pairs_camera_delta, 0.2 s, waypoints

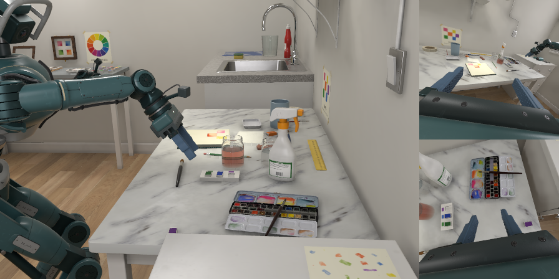R -45 28 1038, 60 78 20, -6 29 -95, 52. L -400 -242 1778, 85 20 -49, -53 26 -81, 110. Base. Camera 507, -3 -95 -31

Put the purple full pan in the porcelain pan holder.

R: position x=-18 y=+40 z=-40 rotation rx=+0.0 ry=-0.4 rz=-0.1 | L: position x=+0 y=+0 z=+0 rotation rx=+0.1 ry=+0.0 rz=+0.0 | base forward=+0 left=+0 turn_left=+0.0
